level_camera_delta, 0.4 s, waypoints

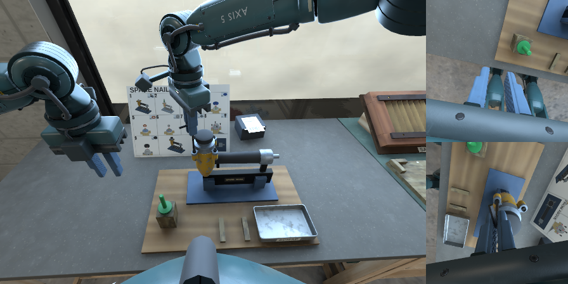R -53 280 356, -1 100 -1, -53 0 85, 4. L -218 301 243, 1 100 1, 100 -1 6, 24. Base. Head -3 42. Camera 591, 0 67 74, 100 0 0

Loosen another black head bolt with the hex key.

R500505500500489500496 L500500500 B500500500
